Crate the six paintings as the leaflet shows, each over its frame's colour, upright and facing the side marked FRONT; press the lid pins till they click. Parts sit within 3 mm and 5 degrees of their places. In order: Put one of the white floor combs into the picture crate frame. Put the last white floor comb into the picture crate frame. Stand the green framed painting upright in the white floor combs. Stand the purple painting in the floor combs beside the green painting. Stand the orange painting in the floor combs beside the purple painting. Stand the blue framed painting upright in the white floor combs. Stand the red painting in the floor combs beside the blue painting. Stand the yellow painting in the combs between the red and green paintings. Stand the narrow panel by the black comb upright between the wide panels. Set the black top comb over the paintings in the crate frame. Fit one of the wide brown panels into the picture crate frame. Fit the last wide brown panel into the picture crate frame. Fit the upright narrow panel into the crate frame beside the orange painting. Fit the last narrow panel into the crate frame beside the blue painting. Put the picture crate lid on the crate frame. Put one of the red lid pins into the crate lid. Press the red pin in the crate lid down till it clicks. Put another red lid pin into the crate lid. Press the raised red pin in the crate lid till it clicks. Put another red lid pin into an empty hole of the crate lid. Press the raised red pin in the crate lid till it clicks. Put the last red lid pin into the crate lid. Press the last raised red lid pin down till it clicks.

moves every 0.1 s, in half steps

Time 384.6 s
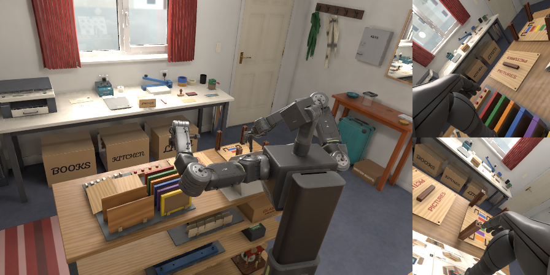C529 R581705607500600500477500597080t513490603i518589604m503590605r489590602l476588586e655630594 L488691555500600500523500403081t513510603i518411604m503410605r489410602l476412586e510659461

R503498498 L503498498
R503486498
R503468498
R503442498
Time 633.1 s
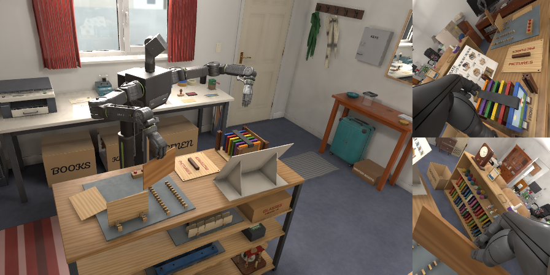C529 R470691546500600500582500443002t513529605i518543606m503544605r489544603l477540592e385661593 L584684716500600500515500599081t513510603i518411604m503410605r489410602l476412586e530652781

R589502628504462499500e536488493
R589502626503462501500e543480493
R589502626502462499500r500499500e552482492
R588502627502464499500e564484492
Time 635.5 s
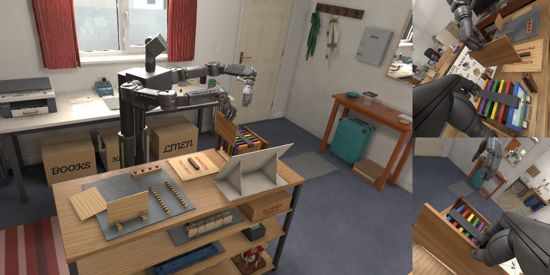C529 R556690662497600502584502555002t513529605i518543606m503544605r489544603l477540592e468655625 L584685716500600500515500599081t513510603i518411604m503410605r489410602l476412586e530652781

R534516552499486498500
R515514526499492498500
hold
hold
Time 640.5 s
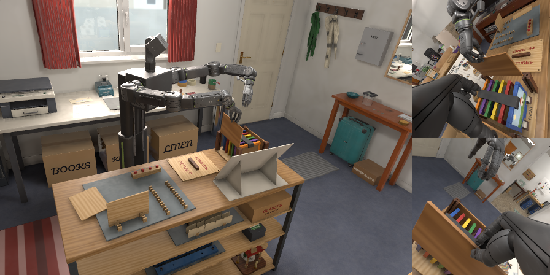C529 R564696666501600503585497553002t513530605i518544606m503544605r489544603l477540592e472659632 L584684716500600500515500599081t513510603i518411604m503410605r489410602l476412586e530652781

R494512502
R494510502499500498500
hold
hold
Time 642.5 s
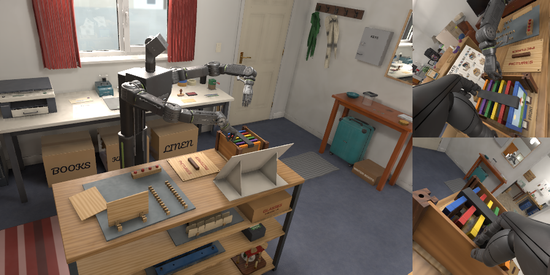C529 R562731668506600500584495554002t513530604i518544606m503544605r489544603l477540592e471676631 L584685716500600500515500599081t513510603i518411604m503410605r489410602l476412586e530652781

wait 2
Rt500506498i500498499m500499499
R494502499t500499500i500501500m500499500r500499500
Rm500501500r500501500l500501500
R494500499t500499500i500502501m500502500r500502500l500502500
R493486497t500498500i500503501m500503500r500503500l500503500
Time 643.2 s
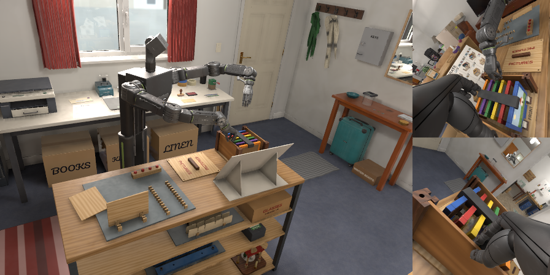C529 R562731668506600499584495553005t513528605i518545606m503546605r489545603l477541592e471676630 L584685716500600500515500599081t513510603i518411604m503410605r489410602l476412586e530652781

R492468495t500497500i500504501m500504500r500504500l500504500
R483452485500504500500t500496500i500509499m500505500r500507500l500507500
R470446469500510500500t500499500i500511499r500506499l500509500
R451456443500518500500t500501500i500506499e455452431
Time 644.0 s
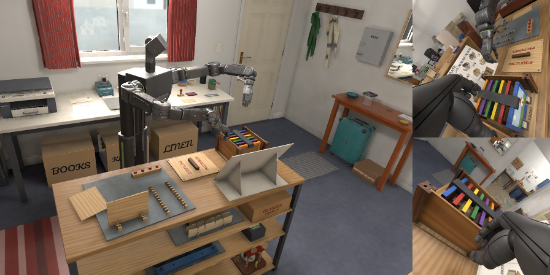C529 R547721649506600498593495537015t513526605i518553605m503553605r489554602l477555592e458666612 L584684716500600500515500599081t513510603i518411604m503410605r489410602l476412586e530652781

R399502385501534502500
R400500384501534502500
R399502382501534502500e392488437
R399502382502536503500e387486445
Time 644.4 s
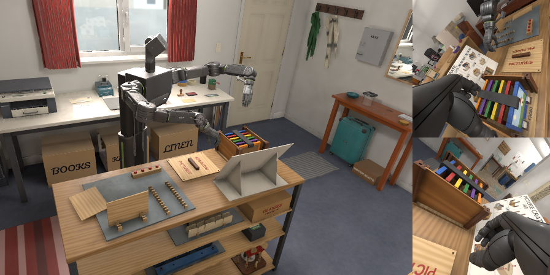C529 R532721631505600498598495519019t513523605i518555605m503555605r489555602l477557592e441664600 L584684716500600500515500599081t513510603i518411604m503410605r489410602l476412586e530652781

R399502382502536503500e388490453
R397502383501536502500e389492462
R399504382499534503500
R400504384499534503500
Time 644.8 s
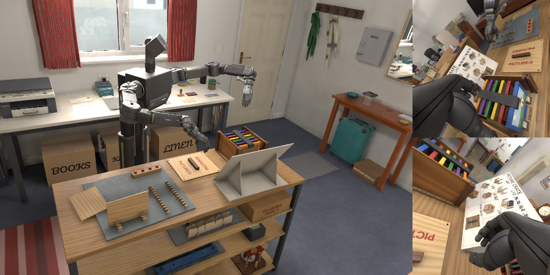C529 R516721612504600498600496500019t513523605i518555605m503555605r489555602l477557592e422663593 L584684716500600500515500599081t513510603i518411604m503410605r489410602l476412586e530652781

R400504384501534502500
R400502384501534502500
R400502384501534502500e400500496
R400502384501534502500
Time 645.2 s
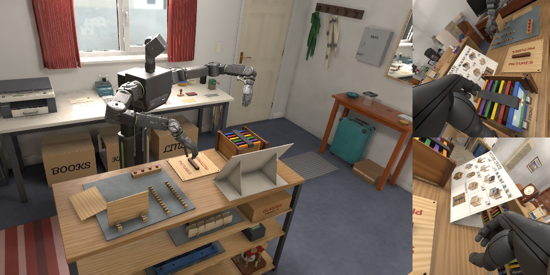C529 R500721594503600498598497481019t513523605i518555605m503555605r489555602l477557592e404664591 L584684716500600500515500599081t513510603i518411604m503410605r489410602l476412586e530652781

R401502385501536502500
R401502385501536502500
R403502384501534502500
R401502385499534503500
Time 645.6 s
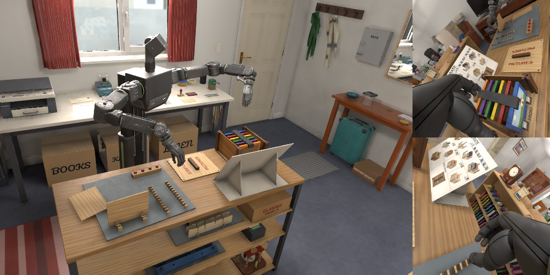C529 R485721575502600499593497462019t513523605i518555605m503555605r489555602l477557592e390665592 L584684716500600500515500599081t513510603i518411604m503410605r489410602l476412586e530652781

R400502384499534503500
R401502385501534502500
R401502385501534502500
R401502385500536500500
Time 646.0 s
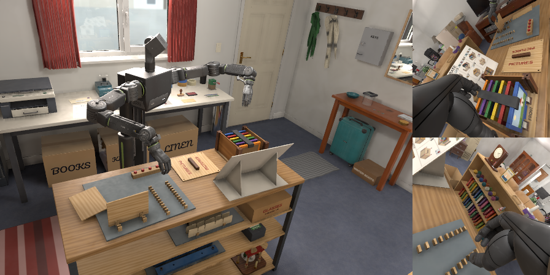C529 R469721557501600499584499446019t513523605i518555605m503555605r489555602l477557592e380666595 L584684716500600500515500599081t513510603i518411604m503410605r489410602l476412586e530652781

R401502385500536500500
R401502385500534500500
R401500385501534502500
R403500384501534502500
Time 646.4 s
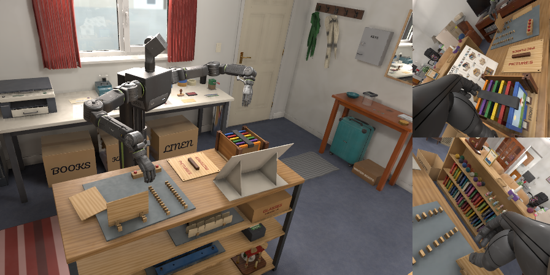C529 R454721538501600500572499431019t513523605i518555605m503555605r489555602l477557592e376666596 L584684716500600500515500599081t513510603i518411604m503410605r489410602l476412586e530652781

R404502386500534500500
R407506391498534501500
R417510402498530501500
R435518426498524501500
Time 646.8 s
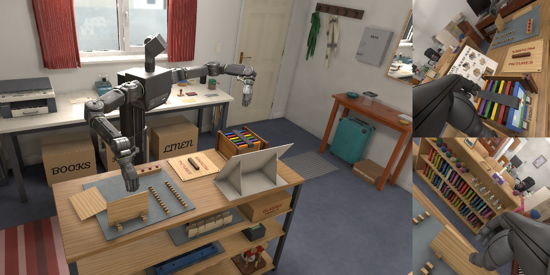C529 R439722521501600500559500419019t513523605i518555605m503555605r489555602l477557592e377667596 L584684716500600500515500599081t513510603i518411604m503410605r489410602l476412586e530652781

R457522449498516501500
R475518473
hold
R495504496
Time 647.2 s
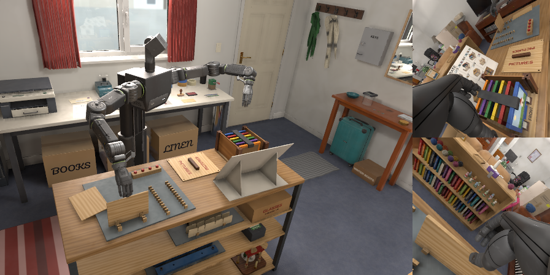C529 R435725516500600500555500416019t513523605i518555605m503555605r489555602l477557592e379667595 L584684716500600500515500599081t513510603i518411604m503410605r489410602l476412586e530652781

R497502499500502500500
hold
hold
R501510504
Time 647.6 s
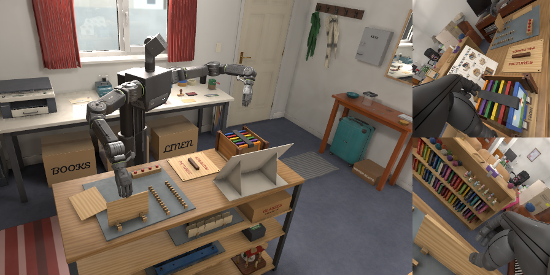C529 R435725515500600500554500416019t513523605i518555605m503555605r489555602l477557592e380668595 L584684716500600500515500599081t513510603i518411604m503410605r489410602l476412586e530652781

R503520505
R503532505
R502536503
R502534503
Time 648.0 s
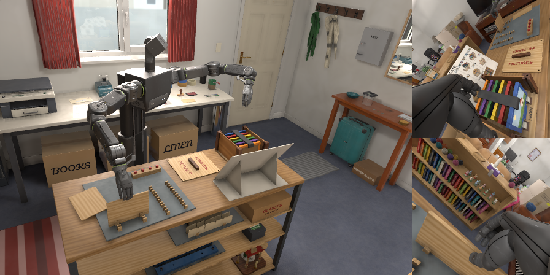C529 R436730516500600500554500416019t513523605i518555605m503555605r489555602l477557592e381668594 L584684716500600500515500599081t513510603i518411604m503410605r489410602l476412586e530652781

R501528502
hold
hold
hold
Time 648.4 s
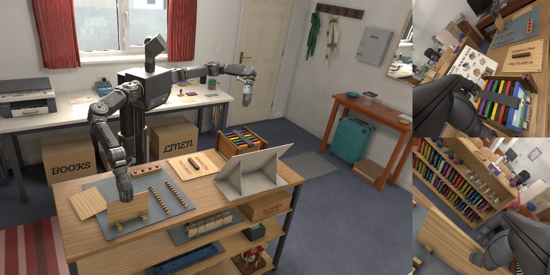C529 R436733516500600500554500416019t513523605i518555605m503555605r489555602l477557592e382669594 L584684716500600500515500599081t513510603i518411604m503410605r489410602l476412586e530652781

Rt500504500i500497500m500498500r500497500l500497500
Rt500506500i500495500m500496500r500495500l500494500
R499502503t500506500i500495500
Rt500506500i500495500m500496500r500495500l500494500
Rt500505500i500495500m500496500r500495500l500494500
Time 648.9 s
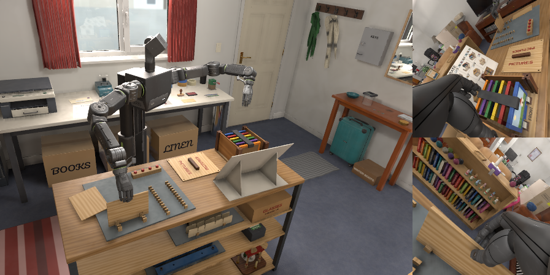C529 R436733516500600500554500416008t513529605i518550605m503551605r489550602l477551592e382669594 L584684716500600500515500599081t513510603i518411604m503410605r489410602l476412586e530652781

Rt500505500i500495500m500496501r500495500l500494500
Rt500506500i500494500m500496501r500495500l500495499
Rt500501499i500499499m500495500r501500500
Rt500503499i499498499r501499500l500498500
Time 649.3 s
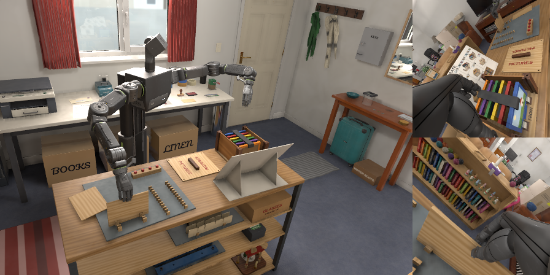C529 R436733516500600500554500416003t512531606i518546606m503547606r489547603l477544591e382669594 L584684716500600500515500599081t513510603i518411604m503410605r489410602l476412586e530652781

Rt501509497i499495498m500499499r500498499l500497500
Rt501515495i499493498m500499498r500498499
hold
Rt501513496m500498499
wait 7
R501500504
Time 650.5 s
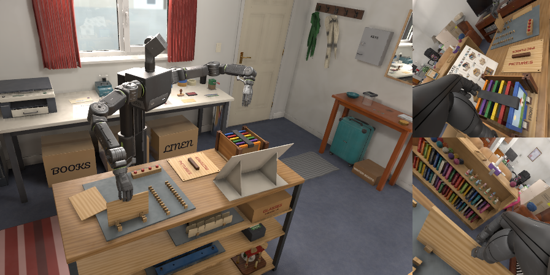C529 R436733516500600500554500416002t512532605i517546606m503547605r490546602l477542592e382669594 L584684716500600500515500599081t513510603i518411604m503410605r489410602l476412586e530652781

hold
hold
hold
hold
R499484503
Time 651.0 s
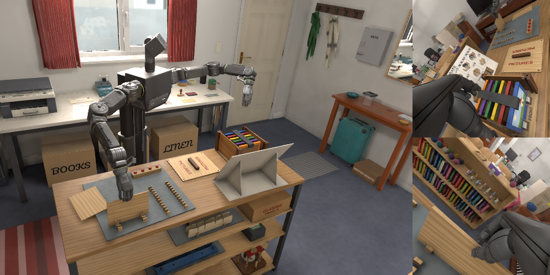C529 R436733516500600500554500416002t512532605i517546606m503547605r489546602l477542592e382669594 L584684716500600500515500599081t513510603i518411604m503410605r489410602l476412586e530652781

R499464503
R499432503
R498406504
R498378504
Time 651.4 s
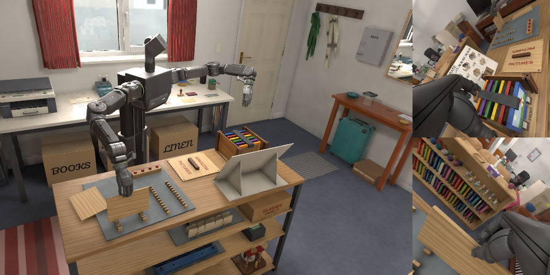C529 R436724516500600500554500416002t512532605i517546606m503547605r490546602l477542592e380667595 L584684716500600500515500599081t513510603i518411604m503410605r489410602l476412586e530652781

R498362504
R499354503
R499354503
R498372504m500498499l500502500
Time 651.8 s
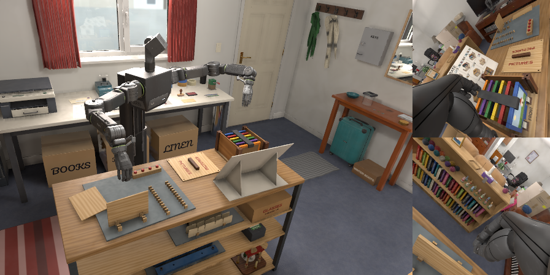C529 R436702516500600500554500416000t512537604i517544605m503545605r490545602l477541592e378664595 L584684716500600500515500599081t513510603i518411604m503410605r489410602l476412586e530652781

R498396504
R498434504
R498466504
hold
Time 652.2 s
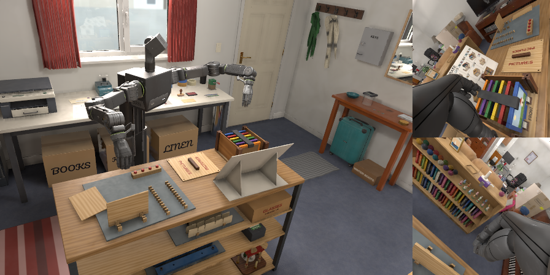C529 R436688516500600500554500416000t512537604i517544605m503544604r490545602l477543592e380662595 L584684716500600500515500599081t513510603i518411604m503410605r489410602l476412586e530652781

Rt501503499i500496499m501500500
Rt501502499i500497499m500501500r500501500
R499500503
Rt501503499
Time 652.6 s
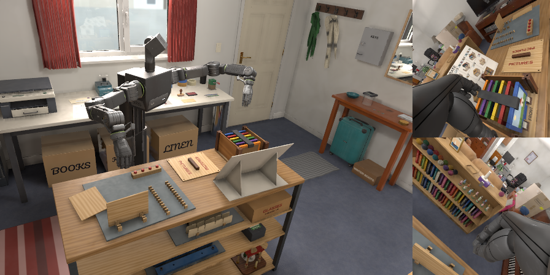C529 R436688516500600500554500416000t512536604i518544606m503545605r490546602l477543592e380662595 L584684716500600500515500599081t513510603i518411604m503410605r489410602l476412586e530652781

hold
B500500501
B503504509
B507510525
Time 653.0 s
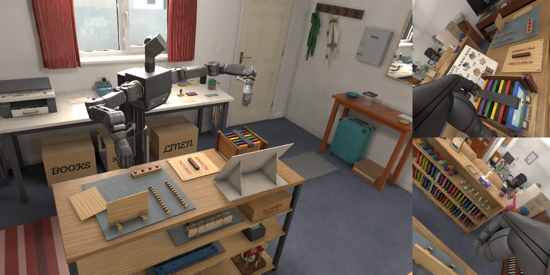C529 R438688516500600500555500416000t512537604i518544606m503545604r490546602l477543592e382662595 L584684717500600500514500599081t513510603i518411604m503410605r489410602l476412586e530652782

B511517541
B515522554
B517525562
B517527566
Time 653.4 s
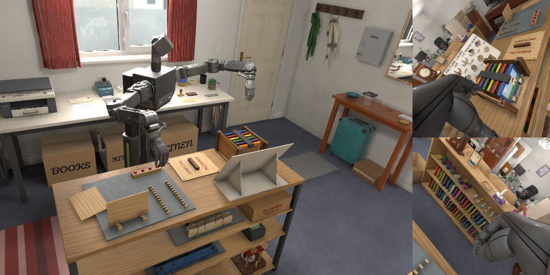C529 R480688527500600500567500426000t512537604i518544606m503545604r490546602l477543592e412662596 L593685749500600500499500600081t513510603i518411604m503410605r489410602l476412586e529652804

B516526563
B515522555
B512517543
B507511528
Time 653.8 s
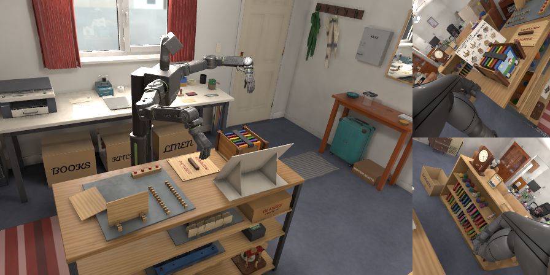C529 R522687547500600500579500438000t512537604i518544606m503545604r490546602l477543592e443662602 L596685784500600500482500598081t513510603i518411604m503410605r489410602l476412586e524652828

hold
hold
hold
hold
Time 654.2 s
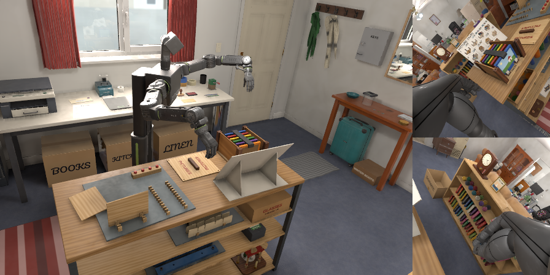C529 R525688549500600500580500440000t512537604i518544606m503545604r490546602l477543592e446662603 L595684787500600500480500598081t513510603i518411604m503410605r489410602l476412586e523652830

hold
hold
hold
hold
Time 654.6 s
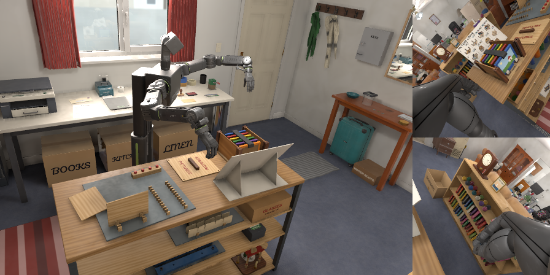C529 R526688549500600500580500440000t512537604i518544606m503545604r490546602l477543592e447662603 L596685788500600500480500598081t513510603i518411604m503410605r489410602l476412586e523652830

hold
hold
hold
R499500503
